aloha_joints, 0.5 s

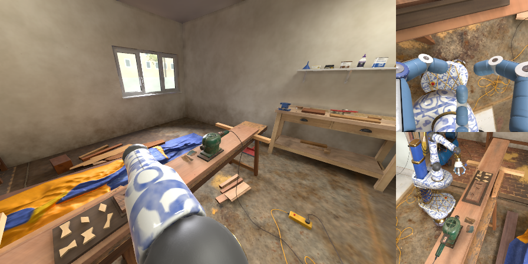R joints 41 -13 26 117 -7 60 122, 397 -114 232, 20 -26 -94, -70 -72 5, 39, tips 0 -30 133, 23 13 131, -23 13 131. Torso joints 355. Base. Head -49 23. Camera 0 81 685, 60 -69 -39, -75 -66 0
[0.714, -0.223, 0.461, 2.043, -0.125, 1.039, 2.133, 0.28, 0.000, -0.030, 0.133, 0.023, 0.013, 0.131, -0.023, 0.013, 0.131, 0.355, 0.000, 0.000, 0.000, -0.855, 0.404]

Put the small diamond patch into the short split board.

[0.315, 0.059, 0.286, 1.735, -0.057, 1.109, 1.671, 0.30, 0.000, -0.029, 0.133, 0.026, 0.015, 0.132, -0.026, 0.015, 0.132, 0.355, 0.000, 0.000, 0.000, -0.855, 0.404]
